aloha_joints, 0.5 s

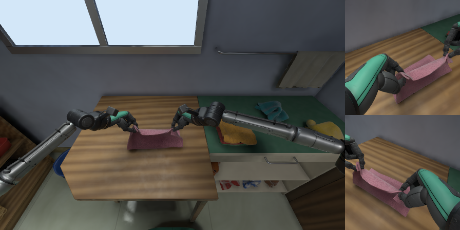R joints 65 43 -83 102 52 -38 64, 498 -7 905, -12 47 -88, 97 23 -1, 0, tips 13 45 122, 16 57 126, 6 45 63, -10 43 56, -22 42 51. L joints 19 48 -27 108 58 -52 32, 492 163 905, -6 -48 -88, -99 11 1, 0, tips 12 -44 121, 17 -59 124, 7 -45 63, -10 -43 56, -22 -41 51. Torso joints 317. Base. Head 0 41. Camera 109 0 1376, 71 0 -70, 0 -100 0
[0.335, 0.841, -0.465, 1.877, 1.007, -0.912, 0.559, 0.00, 0.012, -0.044, 0.121, 0.017, -0.059, 0.124, 0.007, -0.045, 0.063, -0.010, -0.043, 0.056, -0.022, -0.041, 0.051, 1.127, 0.746, -1.453, 1.772, 0.910, -0.669, 1.114, 0.00, 0.013, 0.045, 0.122, 0.016, 0.057, 0.126, 0.006, 0.045, 0.063, -0.010, 0.043, 0.056, -0.022, 0.042, 0.051, 0.317, 0.000, 0.000, 0.000, 0.000, 0.723]

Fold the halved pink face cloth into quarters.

[0.460, 0.738, -0.536, 1.681, 0.992, -0.973, 0.512, 0.00, 0.019, -0.069, 0.107, 0.022, -0.028, 0.107, 0.007, -0.045, 0.063, -0.010, -0.043, 0.055, -0.021, -0.041, 0.051, 1.163, 0.604, -1.480, 1.515, 1.103, -0.675, 0.913, 0.00, 0.020, 0.072, 0.106, 0.023, 0.022, 0.106, 0.006, 0.045, 0.063, -0.011, 0.043, 0.056, -0.022, 0.042, 0.051, 0.317, 0.000, 0.000, 0.000, -0.001, 0.723]
